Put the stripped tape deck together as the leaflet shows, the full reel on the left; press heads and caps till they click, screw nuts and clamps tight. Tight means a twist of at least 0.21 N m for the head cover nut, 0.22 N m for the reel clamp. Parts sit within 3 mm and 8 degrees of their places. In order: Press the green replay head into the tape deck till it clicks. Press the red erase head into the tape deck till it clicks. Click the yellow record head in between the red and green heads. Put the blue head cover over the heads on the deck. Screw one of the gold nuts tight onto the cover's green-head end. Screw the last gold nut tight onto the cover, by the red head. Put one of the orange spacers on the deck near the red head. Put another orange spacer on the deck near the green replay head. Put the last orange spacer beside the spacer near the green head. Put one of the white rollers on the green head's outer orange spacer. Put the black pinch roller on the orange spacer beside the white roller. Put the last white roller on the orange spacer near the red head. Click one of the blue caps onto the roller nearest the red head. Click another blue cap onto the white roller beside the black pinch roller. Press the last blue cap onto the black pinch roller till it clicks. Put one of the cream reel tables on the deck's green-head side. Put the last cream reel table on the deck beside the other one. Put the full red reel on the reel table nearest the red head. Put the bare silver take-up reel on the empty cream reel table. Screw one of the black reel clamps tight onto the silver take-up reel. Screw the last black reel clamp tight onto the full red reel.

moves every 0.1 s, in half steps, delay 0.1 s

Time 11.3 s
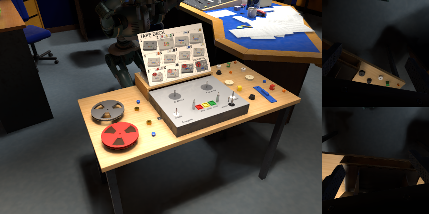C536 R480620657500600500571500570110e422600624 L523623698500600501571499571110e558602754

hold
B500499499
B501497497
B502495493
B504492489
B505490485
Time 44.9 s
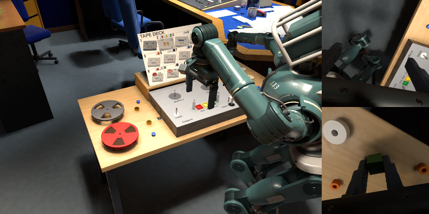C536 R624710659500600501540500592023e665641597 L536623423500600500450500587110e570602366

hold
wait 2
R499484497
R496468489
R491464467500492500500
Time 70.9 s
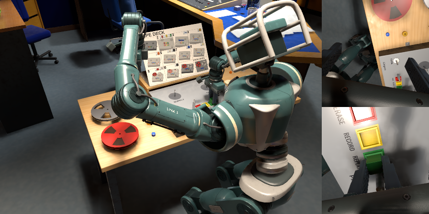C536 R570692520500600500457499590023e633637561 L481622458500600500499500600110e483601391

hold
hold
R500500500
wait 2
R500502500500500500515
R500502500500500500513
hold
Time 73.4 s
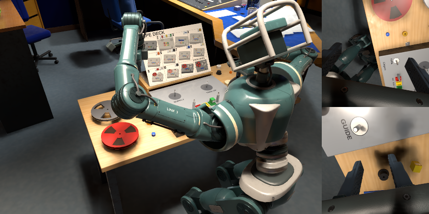C536 R616684547500600501458499591044e690641536 L481623458500600500499500600110e483601391

R596518556e559520426 Le499504502
R596518556500502500500
R596520556
R596520556
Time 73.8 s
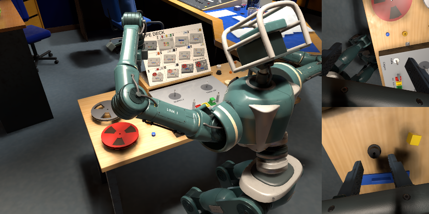C536 R637688559499600500459500591044e701644521 L481622458500600500499500600110e482602391

R594520555501500498500e518508460
R594518555e515508467
R594518555e511502474
R594520555501502498500e508498482
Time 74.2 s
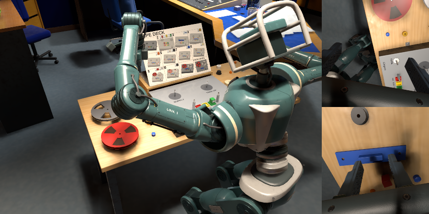C536 R657692571500600500459500591044e705645513 L481623458500600500499500600110e482602391

R586518552e504500491
R576516545e502500496
R552520532e500500500
R525522518e499500502
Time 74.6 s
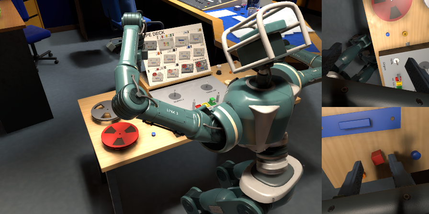C536 R673696580500600500460500592044e705645512 L481623458500600500499500600110e483602392

R509514509
hold
hold
R498500499
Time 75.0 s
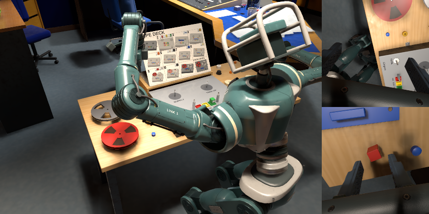C536 R674698581500600500460500591044e705645512 L481623458500600500499500600110e483602392

R498502499500498500500
R501510498500490500500
R501520498500480500500
R502534496500476500500
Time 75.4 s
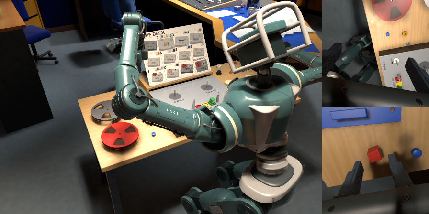C536 R674700581501600500453500588044e705645512 L481623458500600500499500600110e483602392

R499544497500478500500
R501544498500486500500
R500534500
R500520500
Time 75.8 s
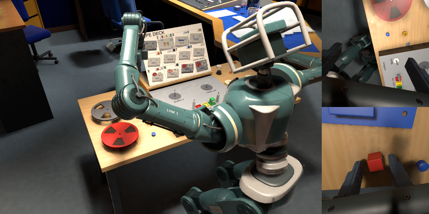C536 R674709580501600500444500583044e705644512 L481623458500600500499500600110e483602392

hold
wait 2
R500500500500500500460
R500500500500500500460
R500500500500500500460
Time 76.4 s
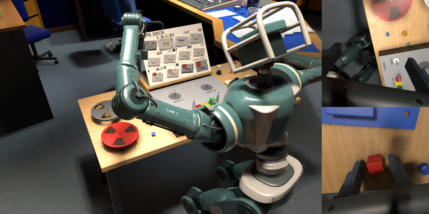C536 R674710580501600500444500583038e705644512 L481623458500600500499500600110e483602392

R500500500500500500467
hold
hold
hold
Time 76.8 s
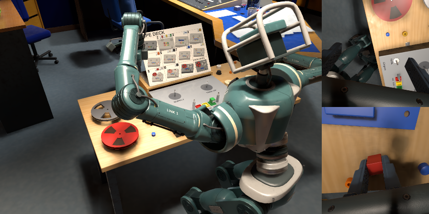C536 R674710580501600500444500583023e705644512 L481623458500600500499500600110e483602392

hold
R496482498e500510496
R490466493e502506495
R466456483500502500500e502500496
R442458468e500504500
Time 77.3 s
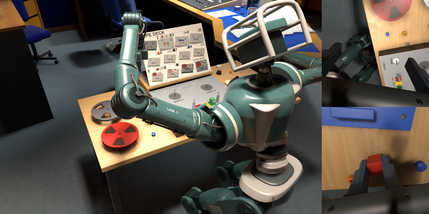C536 R671704578501600500444500583023e706645511 L481623458500600500499500600110e482602391

R422456459500502500500
R413464450499504502500
R407466448
R407466448499502502500
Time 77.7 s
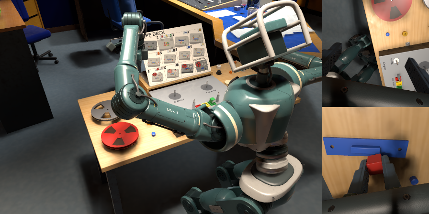C536 R653696569500600501446500584023e705645513 L481623458500600500499500600110e482602391

R409468448500504500500e485504535
R407468448
R406468450499504502500
R407468448
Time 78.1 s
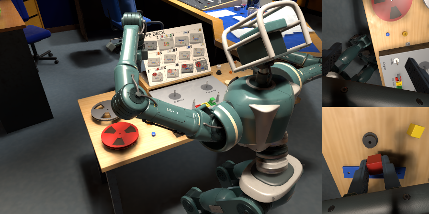C536 R634689558500600501448499586023e700644523 L481623458500600500499500600110e482602391

R407468448498502499500
R406466450500504500500
R406468450
R407468448499504502500
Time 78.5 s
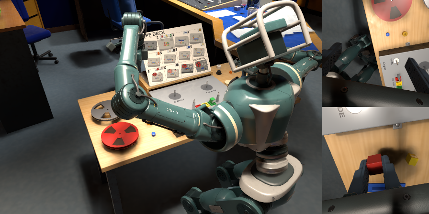C536 R614682547500600501450499587023e688641538 L481623458500600500499500600110e482602391

R405470447
R405472449499504502500e396468567
R405476449e389462558
R405478447500504500500e384460549
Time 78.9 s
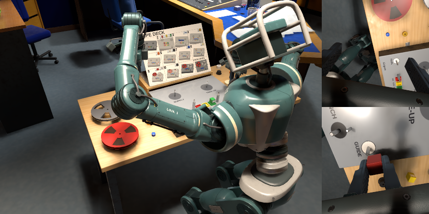C536 R594676535500600501452499588023e666634553 L481623458500600500499500600110e482602391

R404482446
R404488446499504502500
R404494446499504502500
R404498446499504502500
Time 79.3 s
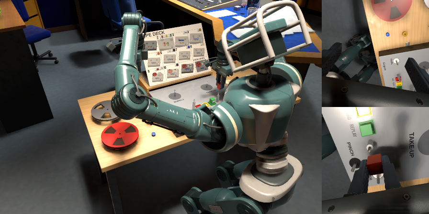C536 R572673522500600501455499589023e639628559 L481623458500600500499500600110e482602391

R404500446
R406502450499502502500e389480483
R424512459499502502500
R445524471499502502500
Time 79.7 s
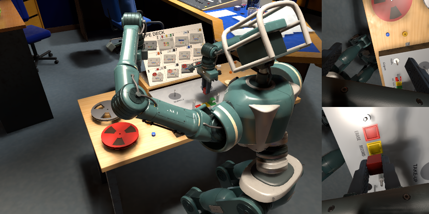C536 R555674513500600501456500590023e616624557 L481623458500600500499500600110e482602391

R472546485
R489560495
R498558499
R500546500
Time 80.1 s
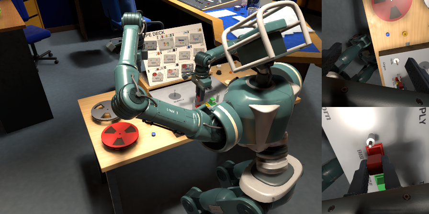C536 R551685511500600500457500590023e611630557 L481623458500600500499500600110e482602391

R502526501
hold
hold
hold
R500506500
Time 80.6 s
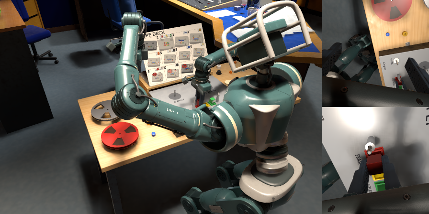C536 R552688511500600500457500590023e611632557 L481623458500600500499500600110e482602391

R499514502500502500500
R502518501
R502514501
R500508500
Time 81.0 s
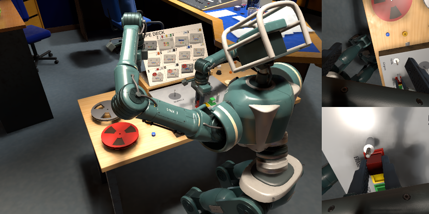C536 R552691511500600500458500591023e611633557 L481623458500600500499500600110e482602391

hold
hold
hold
R500506500
R500510500
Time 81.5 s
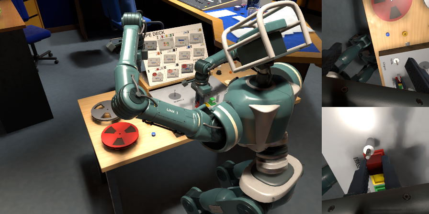C536 R552692511500600500457500591023e611634557 L481623458500600500499500600110e482602391

R500510500
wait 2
R499504502
R500502500
R500500500
R500498500
hold
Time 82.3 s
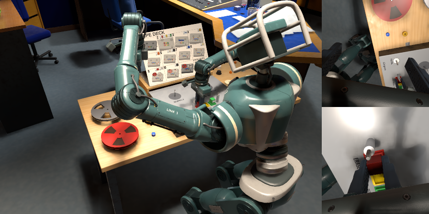C536 R552692511500600500458500591023e611634557 L481623458500600500499500600110e482602391

hold
R500500500
hold
R500502500
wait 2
R500502500500500500515
R500502500500500500513
hold
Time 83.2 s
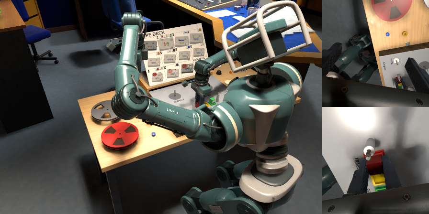C536 R552692511500600500458500591033e611634557 L481623458500600500499500600110e482602391

hold
hold
hold
R500484500500500500508
R501466503
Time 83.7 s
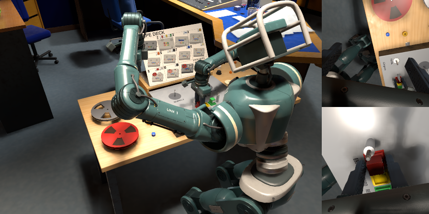C536 R552691511500600500457500591036e611633557 L481623458500600500499500600110e482602391

R510454511500506500500
R523452521500516500500
R542458538500528500500
R557468554501538498500
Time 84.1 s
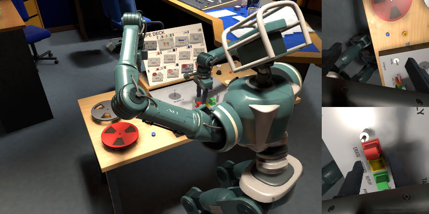C536 R556682515500600500468500595044e619629559 L481623458500600500499500600110e482602391

R567474565500546500500e597490508
R572474569500548500500e607488502
R576482571500550500500
R576492571501550498500
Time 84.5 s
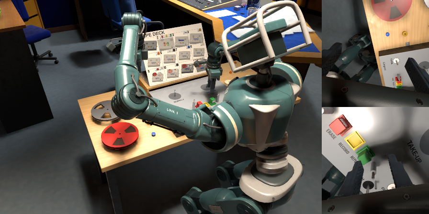C536 R571677530499600500502500600044e641628559 L481623458500600500499500600110e482602391

R576510571501550498500
R574522570501550498500
R574530570501548498500
R572532569500548500500
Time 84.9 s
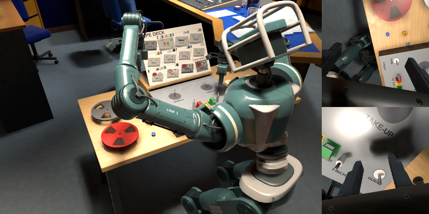C536 R587680545500600500538500593044e661633555 L481623458500600500499500600110e482602391

R572534569500548500500
R574532570501548498500
R572532569501548498500
R572530569501548498500
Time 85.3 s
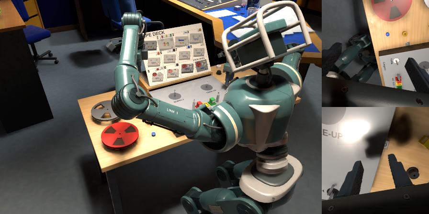C536 R604688562500600500571500570044e677639548 L481623458500600500499500600110e482602391

R572532569500548500500
R571530567502548501500
R563528559503542499500
R552524550501534498500
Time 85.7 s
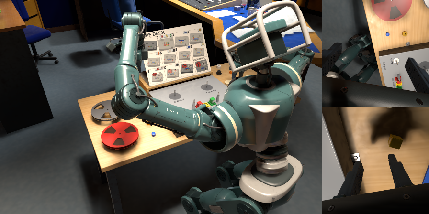C536 R619694575500600500590500544044e685642541 L481623458500600500499500600110e482602391

R534524533500524500500
R519524517500514500500
R508516508
hold
